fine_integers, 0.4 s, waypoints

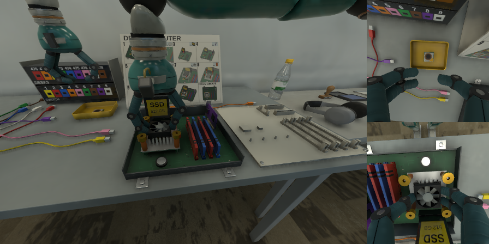R 446 10 65, 1 0 -100, 1 100 0, 43, tips 0 -30 144, 12 30 146, -12 30 146. L 648 264 126, 9 1 -100, 6 -100 -1, 33, tips 0 26 130, 12 -24 131, -12 -25 131. Base. Head -8 33. Camera 196 -13 234, 83 -12 -54, -14 -99 0
44614,1034,6496,206,31338,-13,4321,0,-3047,14434,1152,2980,14596,-1151,2987,14592,64768,26351,12623,-31260,-968,-1416,3340,0,2597,13009,1151,-2449,13070,-1152,-2456,13085,0,0,0,-1412,5748

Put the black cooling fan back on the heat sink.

44621,1028,6621,221,31334,-54,4464,0,-3228,14447,1152,3171,14626,-1152,3178,14623,64744,26343,12553,-31242,-989,-1376,3328,0,2630,13013,1151,-2409,13084,-1151,-2413,13080,-10,-22,-1,-1407,5744
